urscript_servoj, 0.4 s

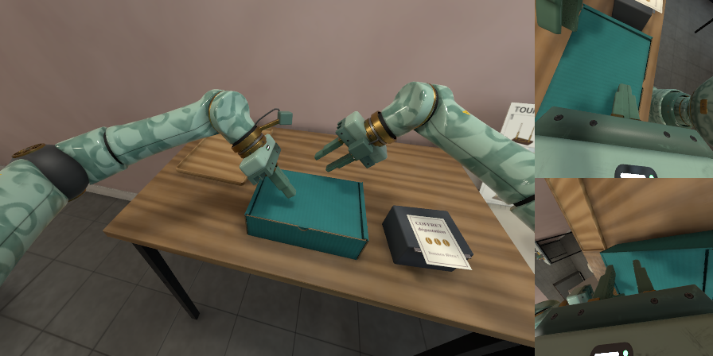R joints 91 21 -66 70 -107 85 25, 638 -17 138, 7 65 -75, -8 -75 -66, 32. L joints 89 37 -72 96 -96 82 -55, 530 53 123, -9 -65 -75, -99 -4 15, 0. Torso joints 216. Base. Head 14 42. Camera 202 20 456, 72 18 -67, 24 -97 0
servoj([1.5867, 0.3726, -1.1553, 1.2287, -1.8606, 1.4753, 0.4331]) # right
rq_move(180) # right
servoj([1.5614, 0.6484, -1.2627, 1.6679, -1.6728, 1.4335, -0.9646]) # left
rq_move(255) # left
set_torso([0.216])
set_base([0.000, 0.000, 0.0000])
set_head([0.2448, 0.7346])

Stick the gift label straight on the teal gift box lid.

servoj([1.2744, 0.6887, -0.7781, 1.6053, -1.5126, 1.3591, 0.6062]) # right
servoj([1.5331, 0.7322, -1.2003, 1.6214, -1.6855, 1.3256, -1.0186]) # left
set_base([0.000, 0.000, 0.0005])
set_head([0.2460, 0.7359])
